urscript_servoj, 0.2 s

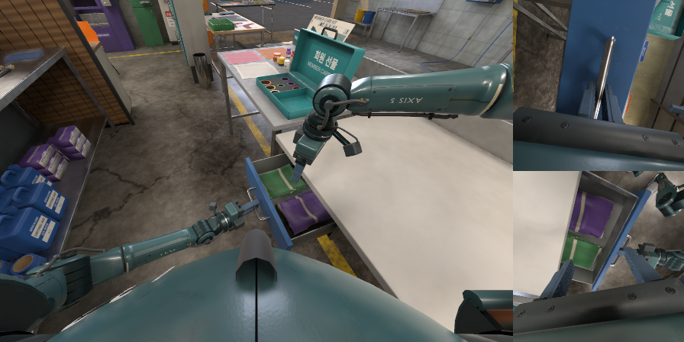R joints 105 37 -109 106 -83 73 11, 447 -129 951, 5 6 -100, -82 57 -1, 81. L joints 27 31 -75 80 -138 -17 -96, 463 5 733, 59 -79 -17, 6 -17 98, 12. Torso joints 386. Base. Head 0 48. Camera 107 1 1313, 67 0 -74, 0 -100 0
servoj([1.8247, 0.6543, -1.8968, 1.8574, -1.4439, 1.2809, 0.1907]) # right
rq_move(67) # right
servoj([0.4663, 0.5433, -1.3024, 1.3966, -2.4130, -0.2996, -1.6691]) # left
rq_move(228) # left
set_torso([0.386])
set_base([0.000, 0.000, 0.0000])
set_head([-0.0003, 0.8367])

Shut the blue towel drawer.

servoj([1.8508, 0.7395, -1.8951, 1.9149, -1.4327, 1.3229, 0.0827]) # right
rq_move(58) # right
servoj([0.4857, 0.4687, -1.2985, 1.3419, -2.4118, -0.2749, -1.6795]) # left
rq_move(254) # left
set_base([0.000, 0.000, -0.0001])
set_head([-0.0028, 0.8359])
